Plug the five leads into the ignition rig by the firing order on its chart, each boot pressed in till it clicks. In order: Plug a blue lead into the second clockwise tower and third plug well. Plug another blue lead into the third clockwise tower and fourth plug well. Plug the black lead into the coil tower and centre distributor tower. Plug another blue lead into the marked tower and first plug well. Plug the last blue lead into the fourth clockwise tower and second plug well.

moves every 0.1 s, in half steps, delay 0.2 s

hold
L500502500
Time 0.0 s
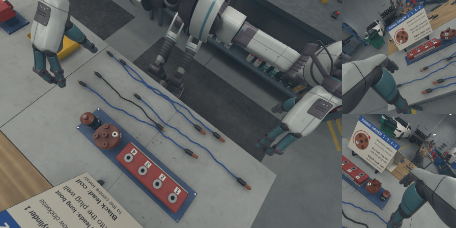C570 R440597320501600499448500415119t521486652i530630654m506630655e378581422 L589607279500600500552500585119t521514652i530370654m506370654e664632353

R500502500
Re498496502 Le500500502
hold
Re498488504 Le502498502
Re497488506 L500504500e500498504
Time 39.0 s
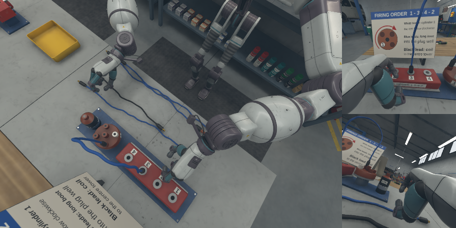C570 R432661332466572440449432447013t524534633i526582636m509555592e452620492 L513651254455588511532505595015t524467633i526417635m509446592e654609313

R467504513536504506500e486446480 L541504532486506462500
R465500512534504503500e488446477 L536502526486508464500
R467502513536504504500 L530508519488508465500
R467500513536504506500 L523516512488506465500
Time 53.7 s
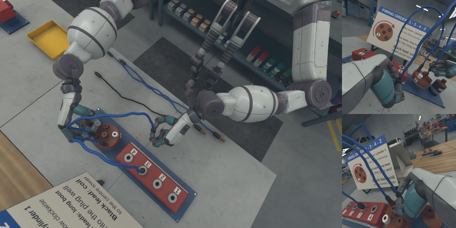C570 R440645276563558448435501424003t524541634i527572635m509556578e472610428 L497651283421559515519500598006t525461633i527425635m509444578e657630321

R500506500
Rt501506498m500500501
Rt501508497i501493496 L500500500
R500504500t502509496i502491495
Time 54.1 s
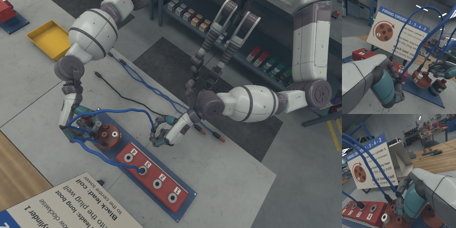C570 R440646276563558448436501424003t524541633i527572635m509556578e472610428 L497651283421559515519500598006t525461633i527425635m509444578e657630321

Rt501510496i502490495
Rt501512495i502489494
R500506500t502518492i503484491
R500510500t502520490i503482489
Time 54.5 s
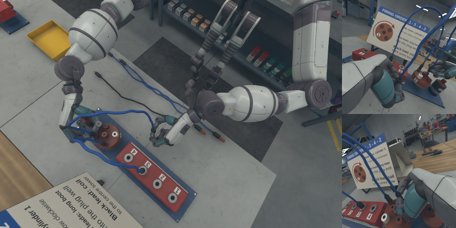C570 R440646276563558448436501424003t525541634i527572635m509556579e472611428 L497651283421559515519500598006t525461633i527425635m509444578e658630321

R500512500i504481489
R500514500t502520490
R500516498
R500516498
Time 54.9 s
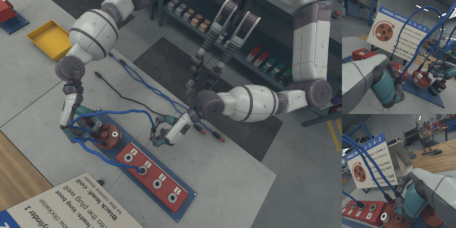C570 R440647277563558448435501424003t525541634i529572635m509556579e472611428 L497651283421559515519500598006t525461633i527425635m509444578e658630321

R500516500
R502518500
R502520500
R502520498
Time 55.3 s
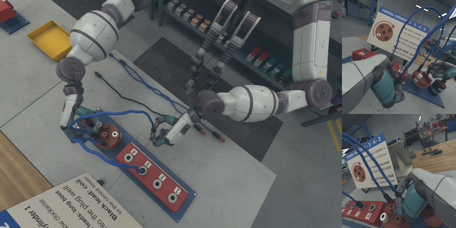C570 R440648276563558448435501424003t526541634i527572635m509556579e473612427 L497651283421559515519500598006t525461633i527425635m509444578e658630321

R502522498502500500500
R504526498
R504528498
R504524498
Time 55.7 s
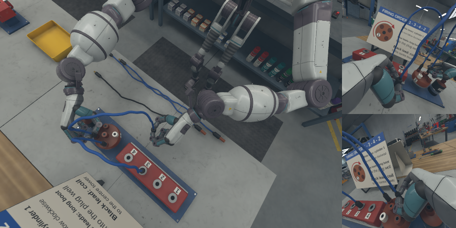C570 R440649277562558448435501424003t526541634i527572635m509556579e474612427 L497651283421559515519500598006t525461633i527425635m509444578e658630321

hold
hold
hold
hold
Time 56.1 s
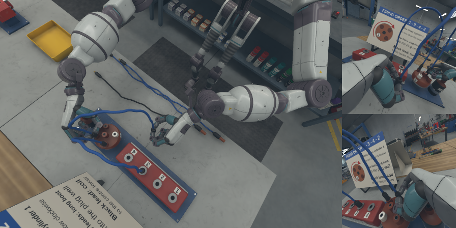C570 R440649277562558447435500424003t527541634i527572635m509556579e474612427 L497651283421559515519500598006t525461633i527425635m509444578e658630321

R504518498e500498500
R504514496t500516492i503486493e500496500
R504508496t500506498i501495498
R504502498t500499500i499500500
R504500496i499501500 L498498496500498500500
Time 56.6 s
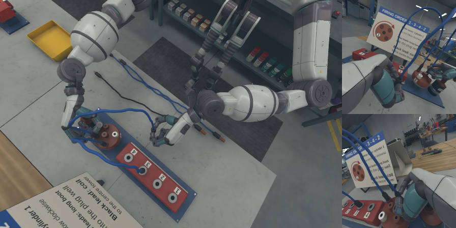C570 R440649277562558448435501424003t528541634i528572635m509556579e473611427 L497651283421559515519500598006t525461633i527425635m509444578e658630321

Rt500498500i499501500 L496498496500492500500
R504500498i500501500 L493498493500484500500
R500498502t500497500i499503500 L487496491500476500500t500494498
R487490511t499494500i499508499m500499504 L483494488500468500500
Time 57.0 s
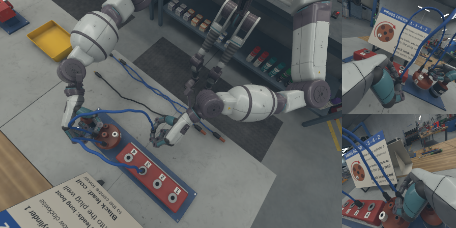C570 R440649276563558448435501424006t527539634i527573635m509556579e473611427 L497651282420559512515500599006t525461633i527425635m509444578e657631321

R478480520t499499500i500504500m500499506 L481494488498464500500t501492497i502508496e446526513
R476474538500502500500t499498500i500504500m500498508 L479492488498464500500t501491497i502509496
R483476553500504500500t499499499i500503500m500499508 L479490486498464500500t502490496i502510495
R501488566500510500500t498499499m500500507 L481492488500466500500t502489495i502511494
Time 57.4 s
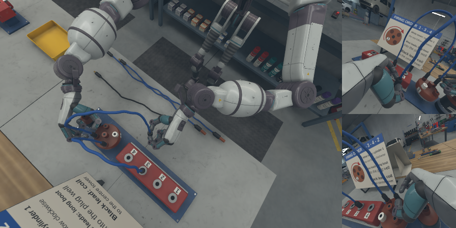C570 R438646279562558448435501424012t526535634i526579635m509555583e471610429 L493650278419559494493500600005t524461633i527425635m509444578e649636323

R525500575500512500500m500500505e433486622 L481492490498468500500t502488495i502512494
R540506578500514500500 L483492488498468500500e437506510
R542508579500514500500 L483494486498470500500
R544508579500512498500m500500501 L483494488500470500500
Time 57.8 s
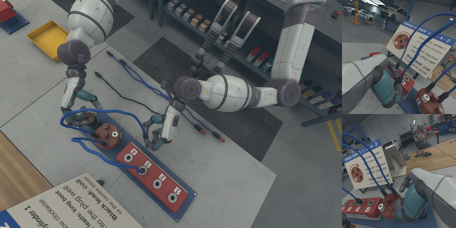C570 R439644293557559443429501429013t524535633i526582635m509554592e459609450 L490648275423559476470500595005t525460633i527425635m509444578e636640326

R543512575500512498500 L485496488500472500500
R539512570500512498500 L483494488498472500500
R536516566502514498500 L483494488498472500500e436492512
R528528563502520500500 L481494488498470500500
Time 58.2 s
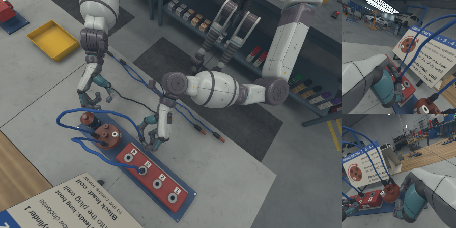C570 R449646310550558436421500438013t524535633i526582635m509554593e449601475 L487646271430558459449500586005t525460633i527425635m509444578e621641329

R516538558500524500500 L481492486498468498500
R503554549500528500500 L479492486500466498500
R492558537500530500500 L479490486500468500500
R489550525500524500500 L485496490500476500500
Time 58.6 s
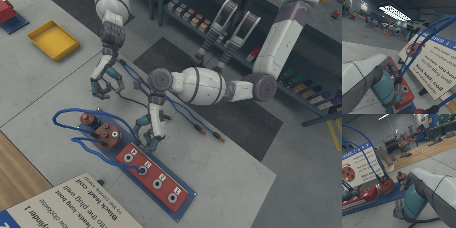C570 R452654323538559429412500453013t524535633i526582635m509554593e451615489 L484645267441559444432500573005t525460633i527425635m509444578e606638333

R492532515498516500500e513536511 L491496493498484500500
R497514506500508500500e506514503 Lt501490496i501511494
Re502504498 L500500500500496500500t501494498i501507497
Lt501495498i501506497
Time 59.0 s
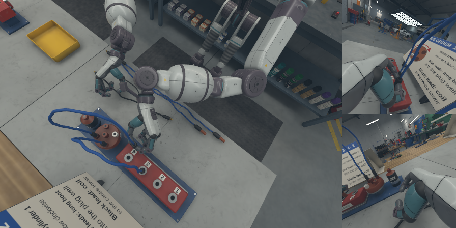C570 R450661327529558424407500464013t524535633i526582635m509554593e454623492 L481644266448558437423500564005t525460633i527425635m509444578e598637336

hold
hold
hold
hold
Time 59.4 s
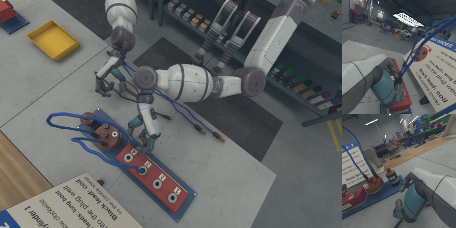C570 R450661327529559425407500464013t524535633i526582635m509554593e454624492 L482644266449558437422500563006t525461633i527425635m509444578e597636336

hold
L497502494
L491502487502500498500
L482504478504500496500e480480500
L475506471506500497500e472474501
L473508465506500497500t501494498
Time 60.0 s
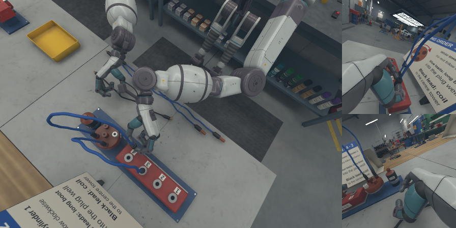C570 R450661327529559425407500464013t524535633i526582635m509554593e454624492 L481644264449559437422500563006t525461633i527425635m509444578e595636336

L475508467506500499500t501492497i501508496
L482504476506500499500t501491497i501509496
L489502485t501490496i501510495
L495498491t501489496i502511495
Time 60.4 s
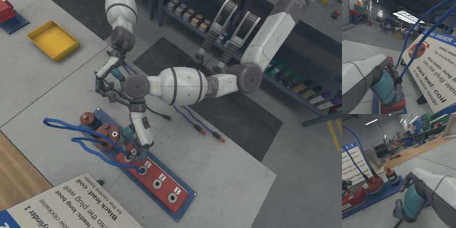C570 R450661327529559425407500464013t524535633i526582635m509554593e454624492 L475646258450563440422499563005t525461633i527425635m509444578e588630337

L498500498t501490496i502510495
Lt501494498i501507497
Li501506497
hold
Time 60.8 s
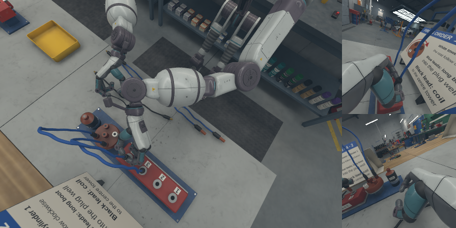C570 R450661327529559425407500464013t524535633i526582635m509554593e454624492 L474647256451564441422498563005t524461633i527425635m509444578e586629338

hold
hold
hold
hold
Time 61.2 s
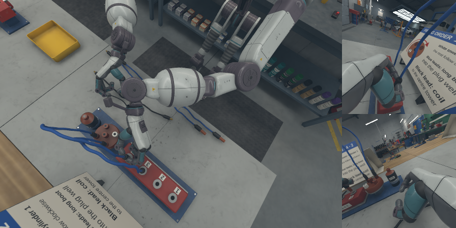C570 R450661327529559425407500464013t524535633i526582635m509554593e454624492 L474647256450564441422498563005t525461633i527425635m509444578e586629338

L500502500
L500504500
L500508500
L500512502502500500500
L500514502
L500514500
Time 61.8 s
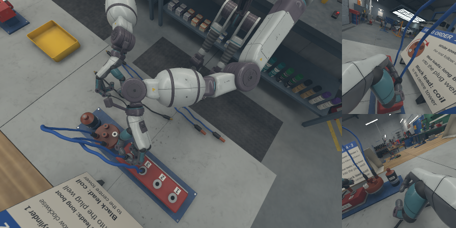C570 R450661327529559425407500464013t524535633i526582635m509554593e454624492 L474648256450564441422498563005t525461633i527425635m509444578e586629338

L500514500
L500512500
L500510500
L500508500
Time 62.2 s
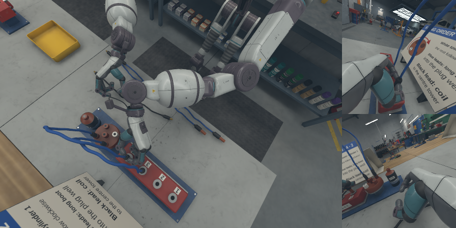C570 R450661327529559425407500464013t524535633i526582635m509554593e454624492 L474651256450564442422497563005t525461633i527425635m509444578e586631339

hold
hold
hold
hold
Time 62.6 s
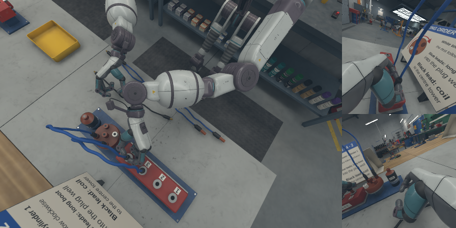C570 R450661327529559425407500464013t524535633i526582635m509554593e454624492 L474652256450564442422497563005t525461633i527425635m509444578e586631339

L500506500i501507497
L500514500t501491497i502509495
L500522500e502502500
L500528500t501489496i502511494
L498526500t501487495i502513494
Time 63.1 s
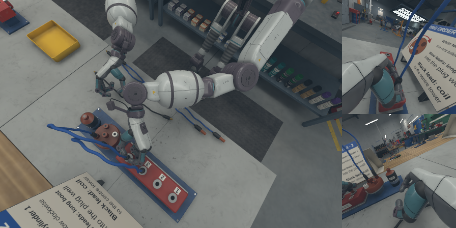C570 R450661327529559425407500464013t524535633i526582635m509554593e454624492 L474654256450564442422497563005t525461633i527425635m509444578e586631339

L498522500t501485494i502515493
L498520498t501483493i503516492
L498520498t501481492i503518490
L498522498t501480491i504519489
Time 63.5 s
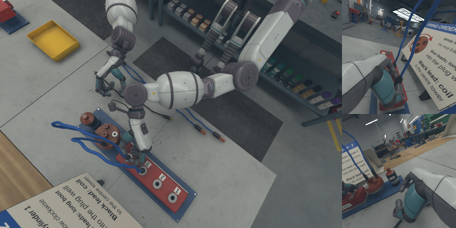C570 R450661327529559425407500464013t524535633i526582635m509554593e454624492 L474656256450564441422498563005t526461633i527425635m509444578e586632340

L496524498
L496520498
L498516498
L498514498
